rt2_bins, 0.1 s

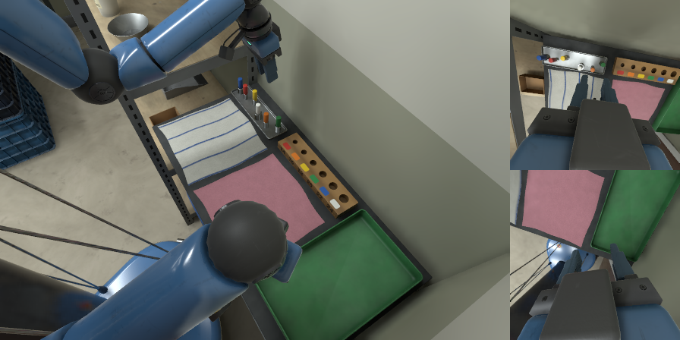R 413 -143 210, 22 17 -96, 63 -78 1, 56. L 586 277 212, 24 4 -97, 15 -99 0, 27. Base. Camera 340 -272 695, 19 51 -84, 93 -37 -1

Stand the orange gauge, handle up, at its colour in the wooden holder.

0 128 128 117 128 128 128 103 128 128 117 128 128 128 181 128 128 128
